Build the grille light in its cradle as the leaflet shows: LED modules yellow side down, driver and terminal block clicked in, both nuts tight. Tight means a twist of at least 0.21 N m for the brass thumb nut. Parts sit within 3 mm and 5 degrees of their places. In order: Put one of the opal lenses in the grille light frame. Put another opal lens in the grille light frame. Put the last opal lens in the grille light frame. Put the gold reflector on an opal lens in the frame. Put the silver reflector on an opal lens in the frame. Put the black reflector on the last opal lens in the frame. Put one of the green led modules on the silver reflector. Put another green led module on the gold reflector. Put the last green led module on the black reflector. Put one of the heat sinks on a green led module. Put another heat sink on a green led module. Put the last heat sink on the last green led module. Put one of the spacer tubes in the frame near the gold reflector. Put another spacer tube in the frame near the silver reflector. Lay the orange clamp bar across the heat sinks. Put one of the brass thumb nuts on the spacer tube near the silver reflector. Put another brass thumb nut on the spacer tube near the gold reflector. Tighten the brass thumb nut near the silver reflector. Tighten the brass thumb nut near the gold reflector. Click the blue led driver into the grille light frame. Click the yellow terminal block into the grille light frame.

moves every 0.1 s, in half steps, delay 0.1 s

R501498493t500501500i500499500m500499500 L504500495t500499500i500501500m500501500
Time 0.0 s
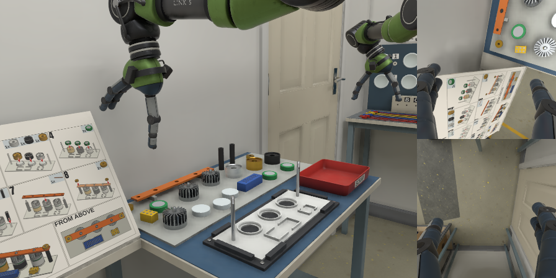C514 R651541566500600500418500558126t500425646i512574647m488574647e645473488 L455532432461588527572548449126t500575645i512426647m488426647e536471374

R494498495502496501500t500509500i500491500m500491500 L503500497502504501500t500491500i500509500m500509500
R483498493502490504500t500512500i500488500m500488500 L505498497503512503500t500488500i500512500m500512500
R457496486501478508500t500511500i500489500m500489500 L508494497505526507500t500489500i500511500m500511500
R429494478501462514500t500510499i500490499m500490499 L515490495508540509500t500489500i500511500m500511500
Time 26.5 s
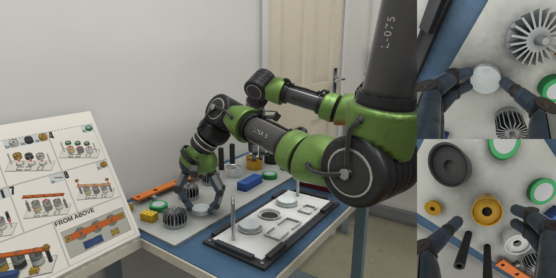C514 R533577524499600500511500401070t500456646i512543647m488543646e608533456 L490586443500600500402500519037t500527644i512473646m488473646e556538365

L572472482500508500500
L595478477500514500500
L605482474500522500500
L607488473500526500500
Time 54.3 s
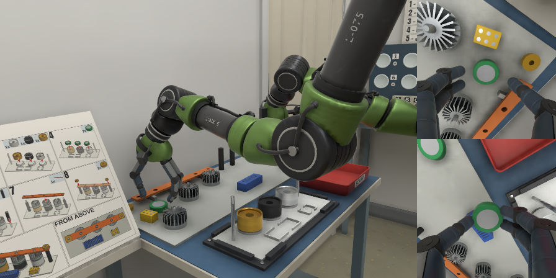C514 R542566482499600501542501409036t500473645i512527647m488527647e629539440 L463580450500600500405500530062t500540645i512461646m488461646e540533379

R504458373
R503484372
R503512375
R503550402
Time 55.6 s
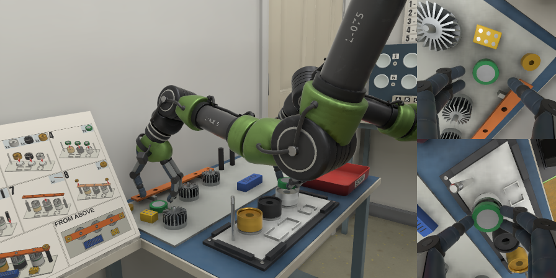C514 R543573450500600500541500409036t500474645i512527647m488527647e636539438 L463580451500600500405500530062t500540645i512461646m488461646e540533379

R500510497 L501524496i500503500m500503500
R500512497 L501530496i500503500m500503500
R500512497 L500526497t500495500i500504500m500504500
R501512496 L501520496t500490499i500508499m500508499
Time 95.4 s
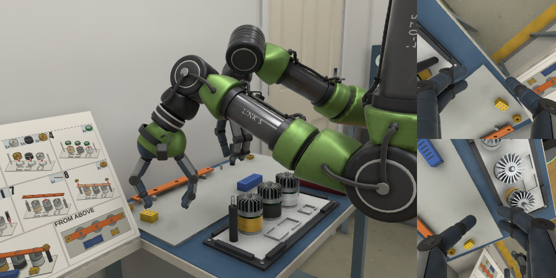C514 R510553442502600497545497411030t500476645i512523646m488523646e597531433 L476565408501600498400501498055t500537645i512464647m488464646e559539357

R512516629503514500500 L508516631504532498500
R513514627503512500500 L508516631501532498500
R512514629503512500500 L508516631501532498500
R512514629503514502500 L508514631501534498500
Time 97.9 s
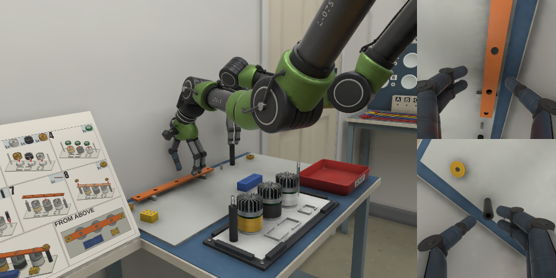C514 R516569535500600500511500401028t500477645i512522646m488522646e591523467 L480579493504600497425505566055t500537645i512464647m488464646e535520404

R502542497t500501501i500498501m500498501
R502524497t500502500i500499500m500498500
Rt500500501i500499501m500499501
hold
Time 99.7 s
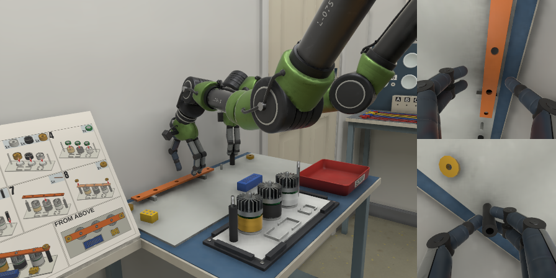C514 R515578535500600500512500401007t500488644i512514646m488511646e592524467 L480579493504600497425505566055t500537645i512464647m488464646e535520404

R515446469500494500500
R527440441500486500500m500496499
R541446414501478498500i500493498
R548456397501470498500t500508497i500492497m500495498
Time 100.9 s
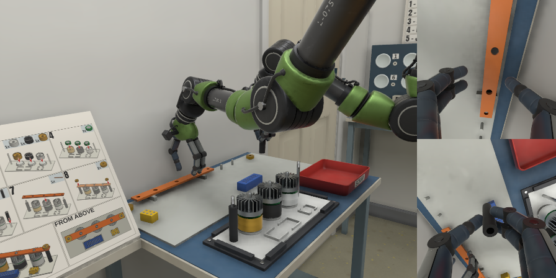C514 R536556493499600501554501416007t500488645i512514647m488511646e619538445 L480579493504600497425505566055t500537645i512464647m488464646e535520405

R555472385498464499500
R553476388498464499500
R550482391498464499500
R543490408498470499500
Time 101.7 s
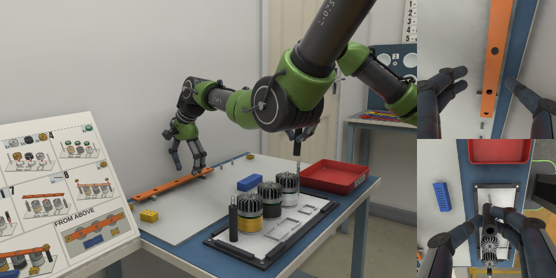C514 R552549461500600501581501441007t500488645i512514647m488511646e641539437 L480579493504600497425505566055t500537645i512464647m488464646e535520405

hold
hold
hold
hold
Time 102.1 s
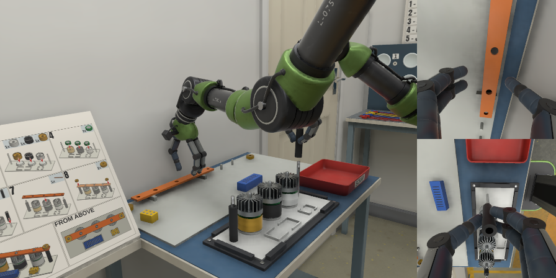C514 R553550461500600500582500442008t500488645i512513646m488511646e642539437 L480579493504600497425505566055t500537645i512464647m488464646e535520405

hold
R499500494
hold
Rt500507497m500496499
Ri500492497
hold
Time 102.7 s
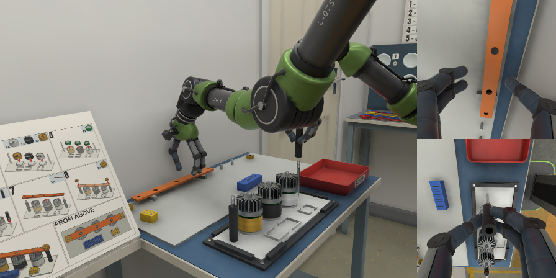C514 R553550461500600500582500442008t500488645i512513646m488511646e642539437 L480579493504600497425505566055t500537645i512464647m488464646e535520405

Rm500495498
R501502496t500507497
R501506496500500497500i500491497
R499508494499500494500t500508497
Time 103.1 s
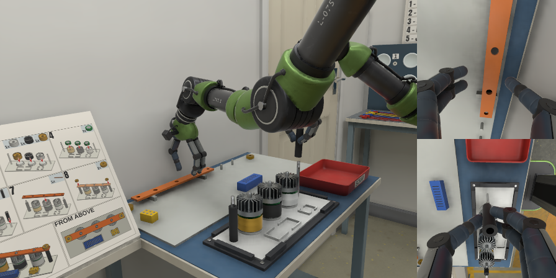C514 R553550461500600500582500442007t500488645i512513646m488511646e642539437 L480579493504600497425505566055t500537645i512464647m488464646e535520405

R499510494497500493500
R498512496497500493500
R500512497498500496500
R501512496
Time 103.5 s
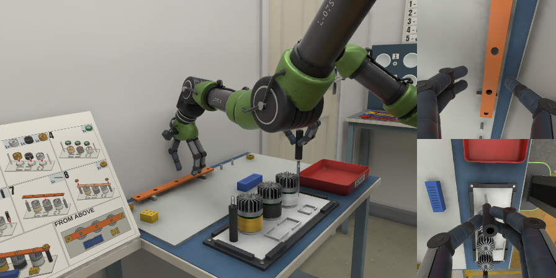C514 R552552460504600498582496442007t500488645i512513646m488511646e640539437 L480579493504600497425505566055t500537645i512464647m488464646e535520405

R501514496
R501514496
R501514496
R501512496
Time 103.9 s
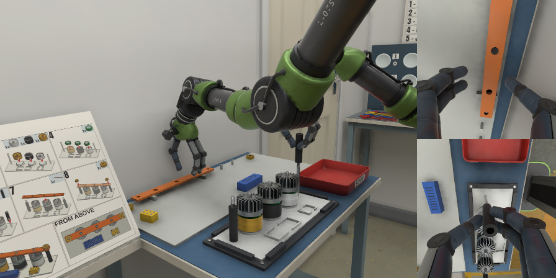C514 R552554460504600498582496442007t500488645i512513646m488511646e641539437 L480579493504600497425505566055t500537645i512464647m488464646e535520405

hold
hold
hold
R501530496 L502514497500502500500
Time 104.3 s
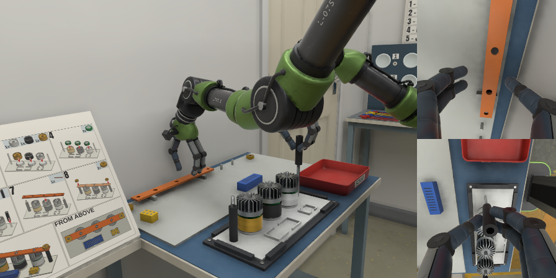C514 R552555460504600498581496442007t500488645i512513646m488511646e641539437 L480579493504600497425505566055t500537645i512464647m488464646e535520405

R500556497 L502526497
R501576496 L503534495
R501578496 L502530497
R501580496i500490496 L502522497
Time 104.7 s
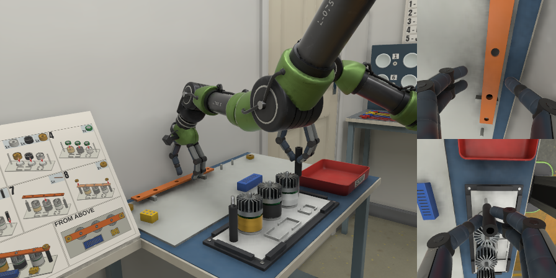C514 R552564460504600498581495442007t500488645i512513646m488511646e645539437 L480583493504600496425505566055t500537645i512464647m488464646e535520405

R501576496m500494498 L501514496
R500558497
R500534497
R501516496
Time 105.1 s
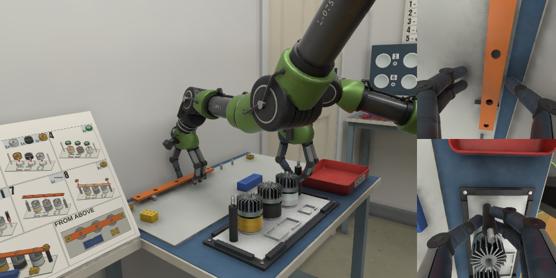C514 R552576460504600498581495442007t500488645i512513646m488511646e649538436 L480585493504600497425505566055t500537645i512464647m488464646e535520405

hold
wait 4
L502498497
L502496497
hold
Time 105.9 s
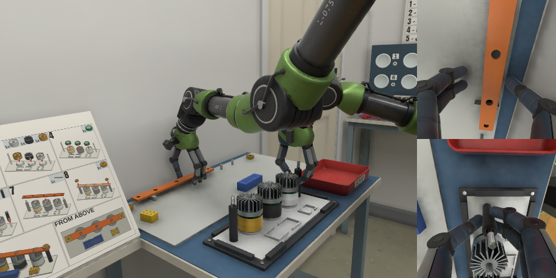C514 R552577460504600498581496442007t500488645i512513646m488511646e650538436 L480586493504600497425505566055t500537645i512464647m488464646e535520405

hold
hold
L501502496500500497500
hold
L499502494
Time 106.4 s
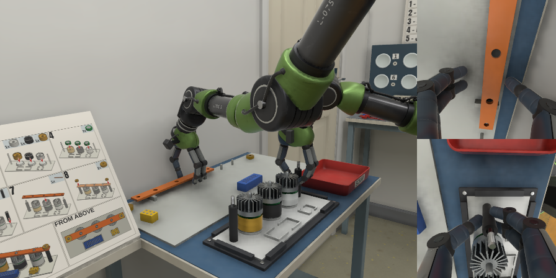C514 R552577460504600498581496442007t500488645i512513646m488511646e650538436 L480585493504600497425505566055t500537645i512464647m488464646e534520405

hold
hold
hold
Rt500506498i500492497m500497499 Lt500496500i500504500m500504500
Rt500502499i500497499m500499500 Lt500488500i500512500m500512500
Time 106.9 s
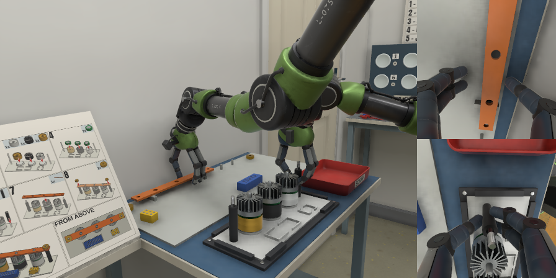C514 R552577460504600498581496442007t500488645i512513646m488511646e650538436 L480586493505600496426506566055t500537645i512464647m488464646e534519406

Rt500499500i500501500m500501500 Li500512500m500512500
Rt500498500i500502500m500502500 Lt500488500i500512500m500512500
Rt500497500i500503500m500503500 Lt500503500i500512500m500512500
Rt500496500i500504500m500505500 Lt500495499i500504499m500504499
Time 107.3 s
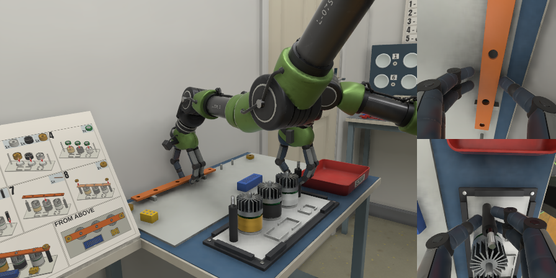C514 R552577460504600498581496442010t500486645i512515646m488512646e650538436 L480586493505600496426506566032t500525645i512476647m488476647e534519405

Rt500487500i500513500m500515500 Lt500485495i500509497m500509497
Rt500485500i500514500m500516500 Lt500475491i500513494m500513494
Ri500511500 Lt500477491i500516494m500517494
Rt500494500i500505500 Li500517493m500518493
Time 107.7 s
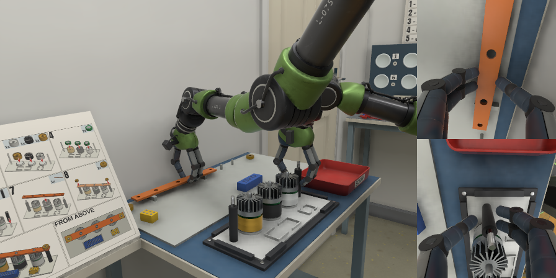C514 R552577460504600498581496442032t500475645i512525646m488523646e650538436 L480586493505600496426506566023t500521644i512481646m488480646e534519405

hold
hold
R500500497 Lm500518493
R500490497 L505488493
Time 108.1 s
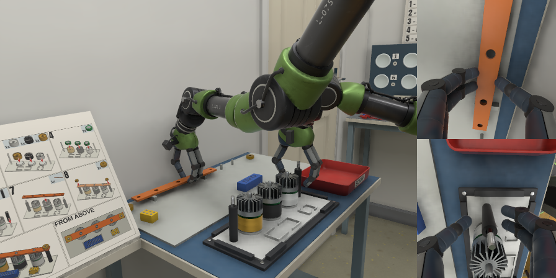C514 R552577460504600498581496442043t500470645i512529646m488530646e650538436 L480586493505600496426506566022t500520644i512481646m488481646e534519405

R500472497 L511476488499498502500
R501444496500502500500 L531464470
R500416500502504501500 L553458449
R497398515502508501500 L574456430499498502500
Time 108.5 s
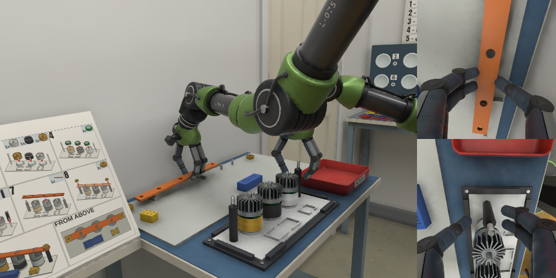C514 R552571461504600498581496442043t500470645i512529646m488530646e648538436 L483581490504600496425506566022t500520644i512481646m488481646e536521403

R493394534502512501500 L586454421
R487416567500516500500 L592456416499498502500
R480446594501518498500 L593458414496498502500
R476480613503518500500 L593460414
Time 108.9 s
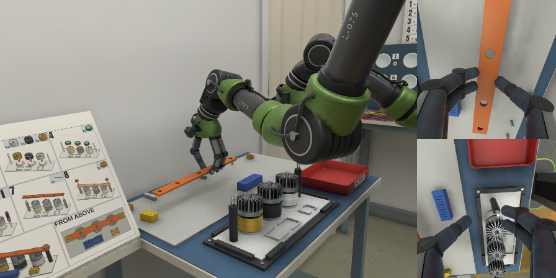C514 R551554469502600498576497436043t500470645i512529646m488530646e639539437 L498573477503600496424504565022t500520644i512481646m488481646e546531390

R474506619503518500500 L593460414
R476524620502518501500 L593460414497498500500
R476536617503518502500 L596460413
R477542616503518502500 L596462413496498502500
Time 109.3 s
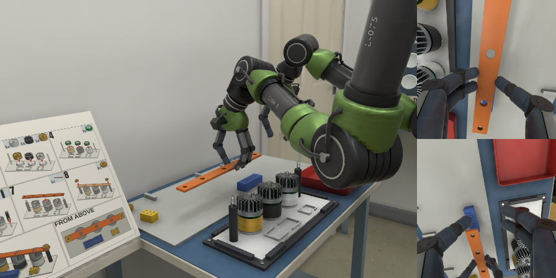C514 R546555490502600498569497428043t500470645i512529646m488530646e627539442 L514566462502600495423504564022t500520644i512481646m488481646e555536376

R475546615504518501500 L596466413
R475548615504518501500 L591472417
R475548615503518502500 L582478423497498500500
R475548615503518502500 L563490442
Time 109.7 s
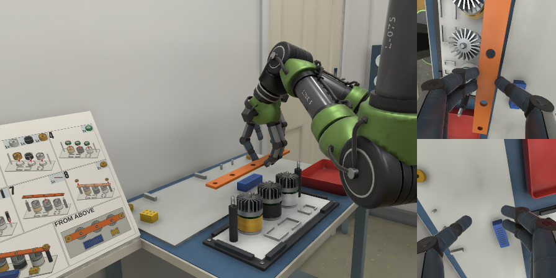C514 R541562511502600499560498420043t500469645i512529646m488530646e619537449 L530560448501600495423504564022t500520644i512481646m488481646e561539362

R475550615503518502500 L543502460
R475552615503518502500 L522506479497500500500
R476552613503518502500
R478552604503518502500 L503502495
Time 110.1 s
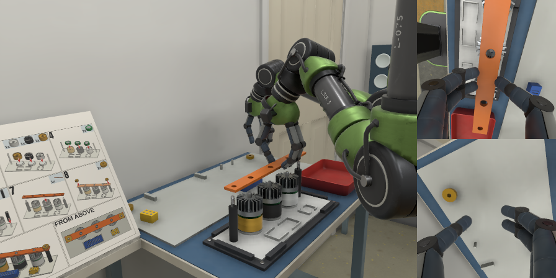C514 R536571532501600499551498414043t500469645i512529646m488530646e611534459 L537559442500600494422504563022t500520644i512481646m488481646e562539354

R480552591503516502500 L501502496498500499500
R485544566503512502500
R492534539503508502500 L501500496
R497520515 L502500497
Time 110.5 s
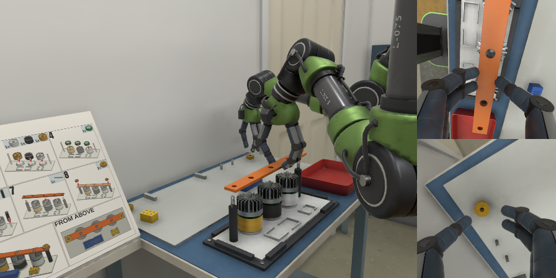C514 R533579548500600499543499410043t500469645i512529646m488530646e604528469 L537559442501600493422505563022t500520644i512481646m488481646e562539354

R499510502502502501500
hold
hold
hold
hold
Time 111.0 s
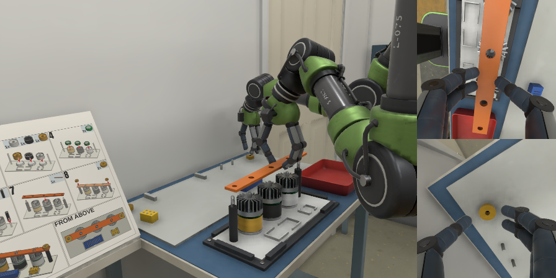C514 R533581550500600500542500409043t500469645i512529646m488530646e603528470 L538559442501600493422505563022t500520644i512481646m488481646e562539354

hold
hold
R501498498 L502502497
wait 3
R501498496
L500506497
L498510499500502500500
L498514499498502499500
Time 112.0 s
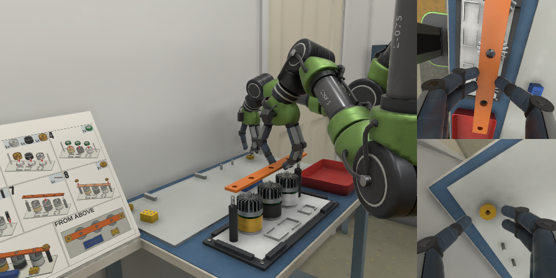C514 R533581550500600500542500409043t500469645i512529646m488530646e603528470 L538560442501600493422505563022t500520644i512481646m488481646e562539354

L497514498
L500514497
L500514497
L500512497
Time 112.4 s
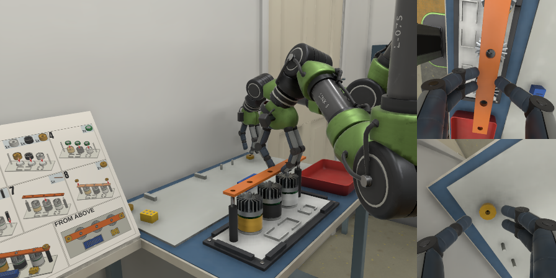C514 R533581550500600500542500409043t500469645i512529646m488530646e603528470 L537562442501600492423506564022t500520644i512481646m488481646e562539354

L500512497
L501512496
L502512497
L502510497
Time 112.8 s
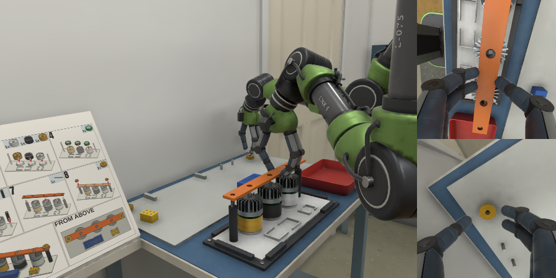C514 R533581550500600500542500409043t500469645i512529646m488530646e603528470 L537564442501600492423506564022t500520644i512481646m488481646e563539353

hold
hold
hold
R502512497t500503500i500497500m500496500 L501506496
R502522497t500505500i500496500 L501512496500502500500
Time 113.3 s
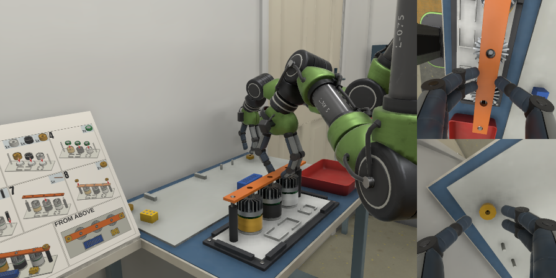C514 R533581550500600500542500409043t500469645i512529646m488530646e603528470 L537565442501600492423506564022t500520644i512481646m488481646e563539353

R502528497501502498500t500502500i500497500m500498500 L501516496
R501526496t500506499i500495499m500496499 L501514498
R501520496t500514496i500489497m500489498 L501512498
R501514496500500500500t500499501i500501501m500500501 L501510498
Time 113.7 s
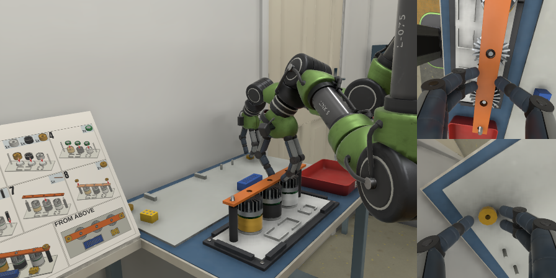C514 R533585550500600500541500409036t500473645i512526646m488527646e603527470 L537567442501600492424506564022t500520644i512481646m488481646e563539352

Ri500504501
Rt500491503 L501504496
Lt500480492i500518493
Rt500499500i500501500m500501500
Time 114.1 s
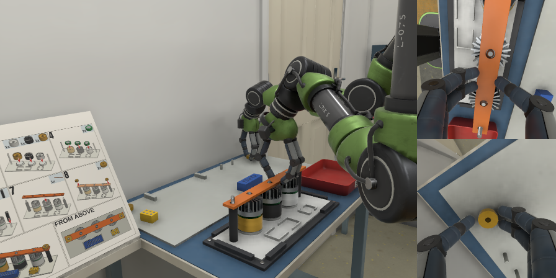C514 R533587550500600500541500409035t500473646i512526646m488525647e603527470 L537568442501600492424506564022t500520644i512481646m488481646e563539351

hold
Rt500506499i500496500m500495499 L501502498t500485495i500514495m500514495
Rt500512500i500488500m500488500 Lt500495499i500505499m500505499
Rt500509500i500492500m500492500 Lt500501500i500499500m500499500
Rt500504499i500497499m500497499 Lt500502500i500498500m500498500
